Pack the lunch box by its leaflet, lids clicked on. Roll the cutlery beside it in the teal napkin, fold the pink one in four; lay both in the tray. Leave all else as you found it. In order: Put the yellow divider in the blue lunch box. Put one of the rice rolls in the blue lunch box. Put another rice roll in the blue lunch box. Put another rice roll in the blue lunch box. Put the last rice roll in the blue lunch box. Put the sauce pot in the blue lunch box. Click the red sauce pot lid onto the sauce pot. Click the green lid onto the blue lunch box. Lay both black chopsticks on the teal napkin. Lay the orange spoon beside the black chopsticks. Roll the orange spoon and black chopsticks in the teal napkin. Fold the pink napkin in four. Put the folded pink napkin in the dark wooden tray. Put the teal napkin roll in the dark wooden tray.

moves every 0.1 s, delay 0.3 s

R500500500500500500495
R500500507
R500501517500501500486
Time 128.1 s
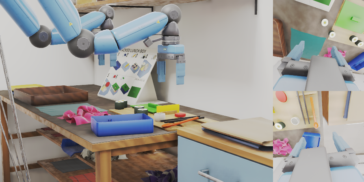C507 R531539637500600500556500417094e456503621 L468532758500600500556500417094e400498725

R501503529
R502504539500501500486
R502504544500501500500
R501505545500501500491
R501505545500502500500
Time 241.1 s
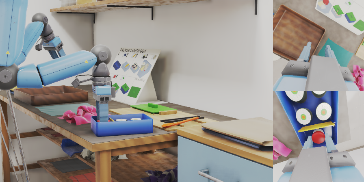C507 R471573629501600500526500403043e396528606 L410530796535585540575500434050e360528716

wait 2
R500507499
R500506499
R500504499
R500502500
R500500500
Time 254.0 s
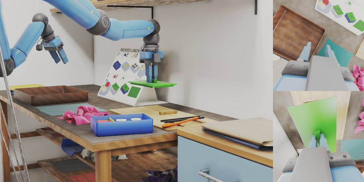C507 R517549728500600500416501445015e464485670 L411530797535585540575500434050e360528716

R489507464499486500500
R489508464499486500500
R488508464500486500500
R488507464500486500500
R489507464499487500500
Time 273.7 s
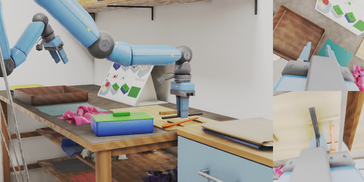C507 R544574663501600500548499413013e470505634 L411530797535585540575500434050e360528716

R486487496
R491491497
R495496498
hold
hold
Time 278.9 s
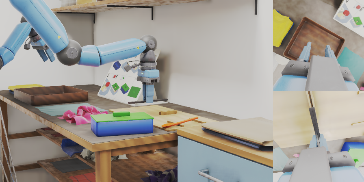C507 R513565694500600500548500412013e439513665 L389530830535585540575500434050e338528750

hold
hold
hold
hold
hold
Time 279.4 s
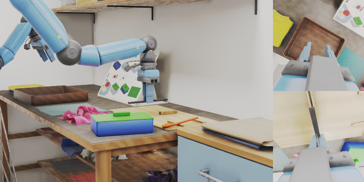C507 R513565694500600500548500412013e439513665 L389530830535585540575500434050e338528750

hold
hold
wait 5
R491499505500496500500
R480499510500491500500
R470499515500488500500
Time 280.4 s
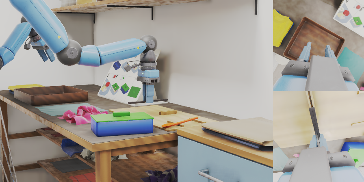C507 R513565694500600500548500412013e439513665 L389530830535585540575500434050e338528750

R463499519500485500500
R460499521500483500500
R461499521500483500500
R461499520500483501500
R461500520500483501500
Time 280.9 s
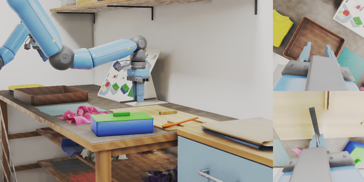C507 R501565700501600500563500422013e430518665 L389530830535585540575500434050e338528750

R461500520500483501500
R461499520500483500500
R461499520500483500500
R461499521500484501500
R461499521500484501500
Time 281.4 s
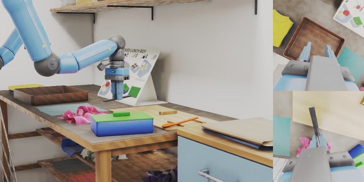C507 R479564712500600500585500447013e417523665 L389530830535585540575500434050e338528750

R461499520500483500500
R461499520500483500500
R461499520500483501500
R461499520500483501500
R461499520501484501500
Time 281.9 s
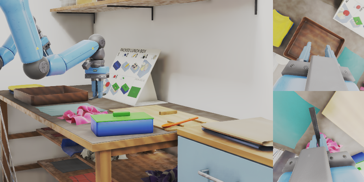C507 R457564723501600499597499477013e407526665 L389530830535585540575500434050e338528750

R461499521501484501500
R462499521500483500500
R461499520500483500500
R461498520500483501500
R461498521500483501500
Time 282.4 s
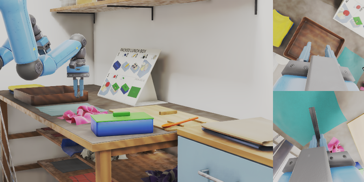C507 R436563735500600500600500509013e401527666 L389530830535585540575500434050e338528750

R463499520500484500500
R470500515500488500500
R480499510501492501500
R490499505501495501500
hold
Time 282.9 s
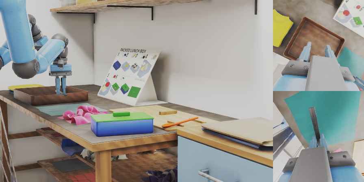C507 R414563746501600499592500540013e396526672 L389530830535585540575500434050e338528750

R500500500500500500500
hold
hold
hold
hold
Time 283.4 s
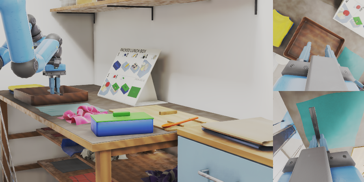C507 R409563749500600500588500548013e395525673 L389530830535585540575500434050e338528750

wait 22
R500506500
R500513500
R500519500500501500500
R500523501
R499524501
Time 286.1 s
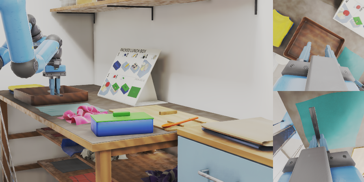C507 R409565749500600500588500548013e395525673 L389530830535585540575500434050e338528750

R499522501
R500517500500501500500
R500511500
R500507500
R500505500
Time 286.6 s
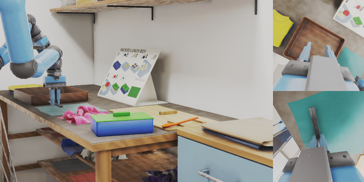C507 R409577750500600500588500547013e394526672 L389530830535585540575500434050e338528750

hold
hold
hold
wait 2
R500500500500500500513
hold
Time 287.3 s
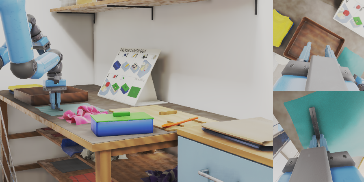C507 R409580750500600500589500546013e394526671 L389530830535585540575500434050e338528750

hold
hold
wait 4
R499493500
R499486500
R500480500
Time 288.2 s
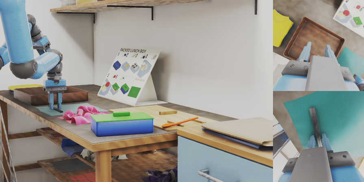C507 R409580750500600500589500546026e394526671 L389530830535585540575500434050e338528750

R501475499
R504474497500501500500
R509477493500502500500
R520486484500506500500
R531494476500511500500
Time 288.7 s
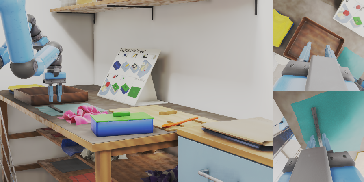C507 R409570749500600500589500546026e394526672 L389530830535585540575500434050e338528750

R536498472500513500500
R536500472499512500500
R536501472499512500500
R536500473500512500500
R535500472500512499500
